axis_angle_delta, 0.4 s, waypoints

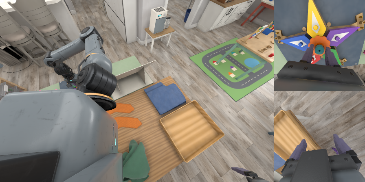R 628 -158 222, 14 2 -99, -2 -100 -2, 94. L -313 512 87, 0 0 -100, -100 -4 0, 40. Base. Head 86 63. Camera 165 63 781, 3 45 -89, 100 -7 0

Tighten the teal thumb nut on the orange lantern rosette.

right position: 0.0 0.0 0.0
left position: -0.1 0.0 0.0; rotation: -0.49 0.17 -0.86 0.1; gripper: 0.0
